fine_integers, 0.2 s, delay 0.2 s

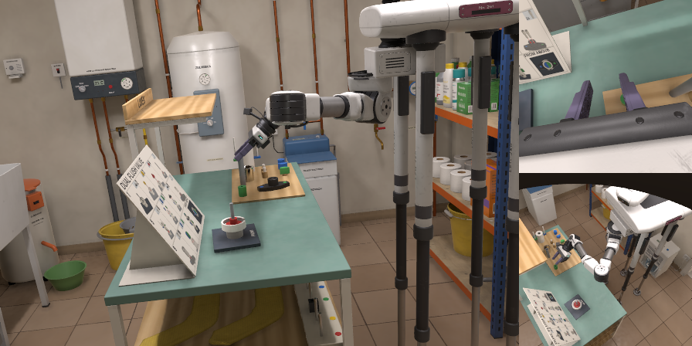R 684 -95 167, 76 7 -65, 10 -100 1, 42. Base. Camera 483 1548 572, 8 -96 -28, -99 -5 -10
68440,-9492,16705,-28188,-1409,-13070,4183,0,0,0

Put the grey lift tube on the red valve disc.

66426,-19881,16108,-28886,2829,-14499,4183,1,-15,1
